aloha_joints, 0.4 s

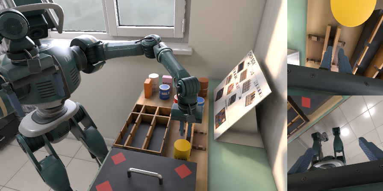R joints 143 44 -102 114 -46 98 -111, 314 -161 342, 0 0 -100, 0 -100 0, 110. L joints 100 27 -111 65 -75 78 -34, 587 198 87, 1 -1 -100, -93 -36 -1, 15. Torso joints 353. Base. Camera 832 -353 638, -53 66 -53, 80 60 -5
[1.738, 0.470, -1.936, 1.132, -1.309, 1.366, -0.593, 0.14, 2.493, 0.773, -1.784, 1.995, -0.797, 1.716, -1.933, 1.00, 0.353, 0.000, 0.000, 0.000]

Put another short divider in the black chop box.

[1.731, 0.469, -1.937, 1.132, -1.315, 1.355, -0.595, 0.14, 2.493, 0.773, -1.784, 1.995, -0.797, 1.716, -1.934, 1.00, 0.353, 0.000, 0.000, 0.000]
